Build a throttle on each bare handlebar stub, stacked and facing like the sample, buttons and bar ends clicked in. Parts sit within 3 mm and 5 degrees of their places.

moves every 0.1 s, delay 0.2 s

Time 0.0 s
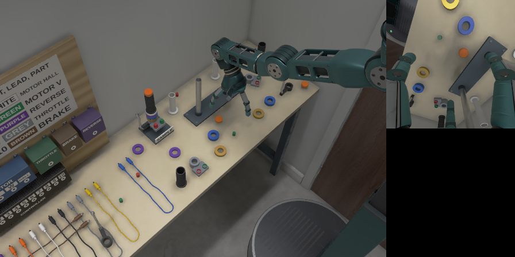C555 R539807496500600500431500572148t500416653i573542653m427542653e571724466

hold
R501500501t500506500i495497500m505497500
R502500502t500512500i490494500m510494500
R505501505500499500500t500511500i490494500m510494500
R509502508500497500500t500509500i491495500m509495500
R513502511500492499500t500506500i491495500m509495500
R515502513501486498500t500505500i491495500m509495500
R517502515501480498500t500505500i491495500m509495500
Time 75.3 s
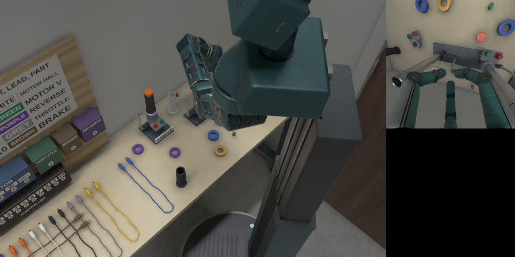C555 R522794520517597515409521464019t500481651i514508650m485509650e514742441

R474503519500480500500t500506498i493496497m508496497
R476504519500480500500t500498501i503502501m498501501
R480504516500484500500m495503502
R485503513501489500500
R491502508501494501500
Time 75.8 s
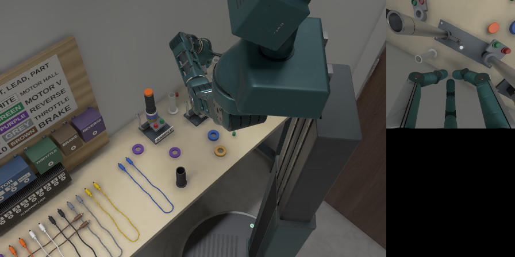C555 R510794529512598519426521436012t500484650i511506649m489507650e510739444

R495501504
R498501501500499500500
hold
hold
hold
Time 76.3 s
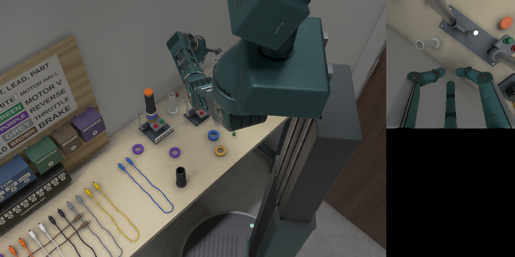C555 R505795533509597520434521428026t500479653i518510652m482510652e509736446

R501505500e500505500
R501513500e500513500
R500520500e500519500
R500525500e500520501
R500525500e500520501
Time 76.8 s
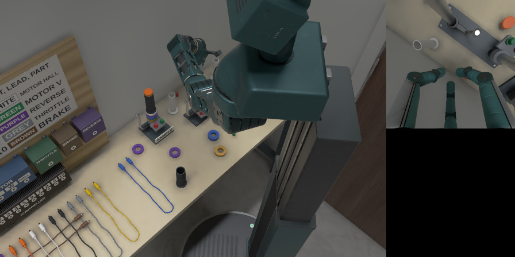C555 R505799533509597520434521428026t500479653i518510652m482510652e509739446

R500522500e500520500
R500518500e500520500
R500515500e500520500
R500509500e500517499
hold
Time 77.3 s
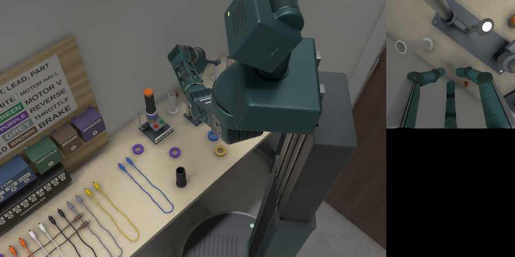C555 R505811533509597520434521428026t500479653i518510652m482510652e509749446

hold
hold
hold
R499501500
R497502499
R492504498500498501500
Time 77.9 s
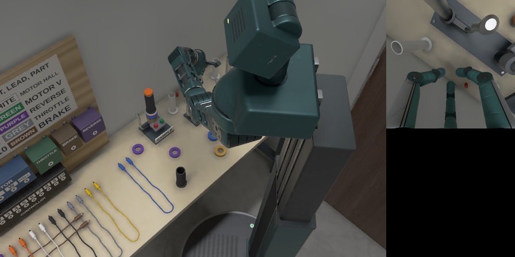C555 R505812533509597520434521428026t500479653i518510652m482510652e509754446

R488506497499495502500
R483509496499490504500
R479511495499486505500
R475513493500483506500
R472515493500481507500
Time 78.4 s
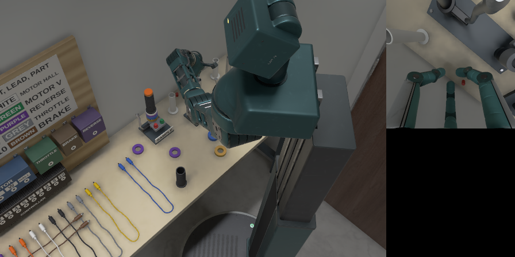C555 R500815532505598520439519423026t500479653i518511652m482510652e508755445

R474515493500481508500
R478514494500484507500
R484513496500488505500
R489512497500493503500
R494508498501497502500
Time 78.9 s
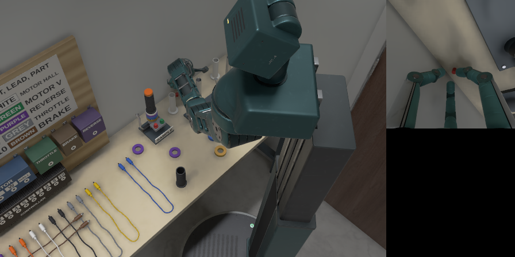C555 R486822528487597518465513407026t500479653i518511652m482510652e510759440

R497504499
hold
hold
R501500500
hold
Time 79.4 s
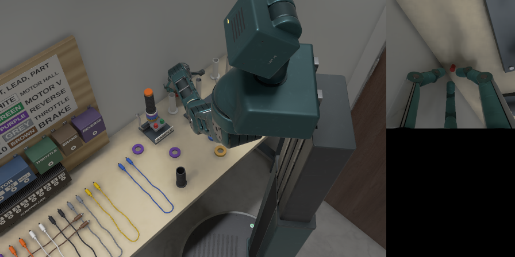C555 R482826527483597518471512405026t500479653i518511652m482510652e509760439

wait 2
R500501500
R500502501
R501506501500499499500
R501510501
R500513500
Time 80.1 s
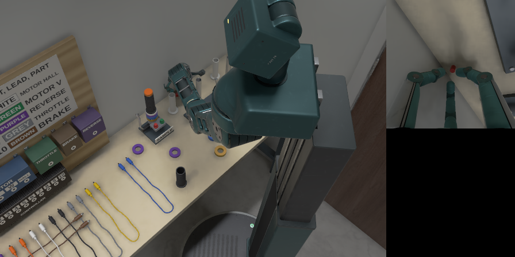C555 R483827528483597518471512405026t500479653i518511652m482510652e510759440

R500512500t500503500i498499500m502499500
R500508500t500505500i496498500m504498500
R500504500t500505500
Rt500505500i496498500m504498500
R500500500499500500500t500505500i496498500m504498500
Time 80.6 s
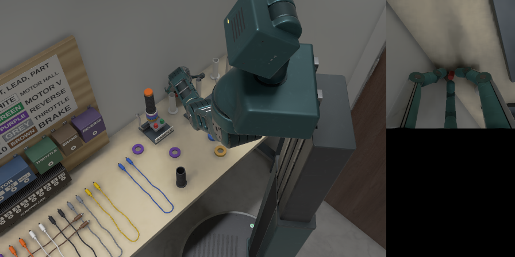C555 R483832528483597518472512405020t500482653i516509652m484509652e509757442

Rt500505500i496498500m504498500
Rt500504500i496498500m504497500
Rt500501499i499500499m501499499
Rt500510494i489494493m512493492
Rt500517490i479488486m521488485
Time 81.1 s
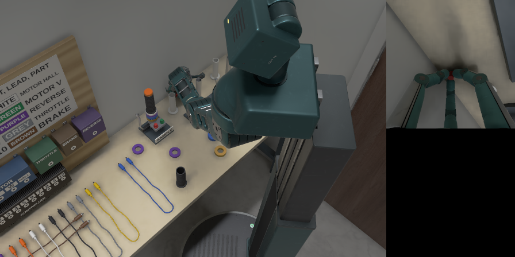C555 R483832528483597517472512405011t500488653i512507653m488507653e509757443

Rt500520488i476486483m524486482
Rt500522487i474485480m527485480
Rt500522486i473485479m527484479
hold
R500498499
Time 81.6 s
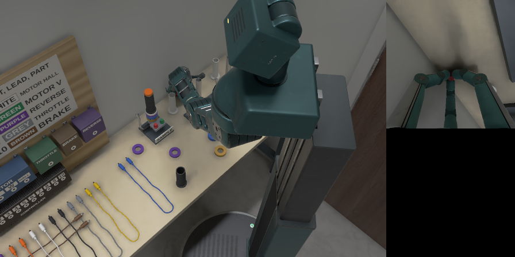C555 R483833528484597517472512405007t500490651i510506651m489506651e509757443

R500496499
R500490499
R500484499
R501476496500499500500
R501468492500497499500
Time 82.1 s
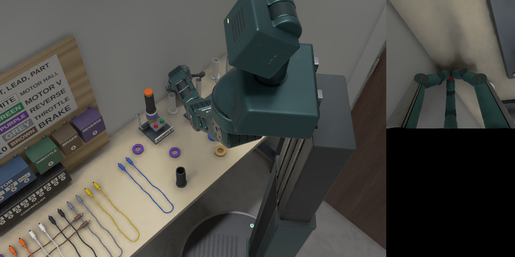C555 R483829528483597517472512405007t500490651i510506651m489506651e509758441

R501462485500493498500
R499459479500489497500
R498460473499487496500
R496463467499487496500
R494471461498487497500
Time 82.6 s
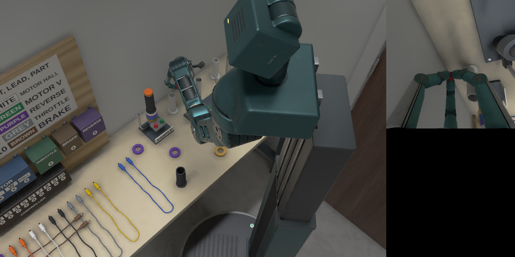C555 R483810520485598516484513402007t500490651i510506651m489506651e512764433

R492480456497486497500
R492490452497486498500
R492499451497486498500
R494508452497486499500
R497515455497487499500
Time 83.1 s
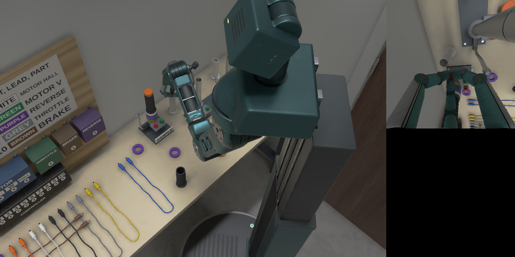C555 R480799500487599511506511401007t500490651i510506651m489506651e513771421

R500519461497489499500
R501519468497492500500
R502517476498495500500
R502513484
R502508491499499500500
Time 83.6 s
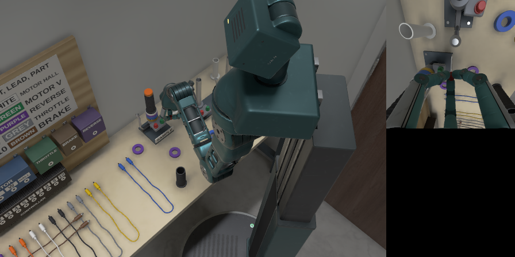C555 R479807476487599503528507404007t500490651i510506651m489506651e519777405

R501503495
hold
hold
R500501500
Ri472485479m528485479
R500500500
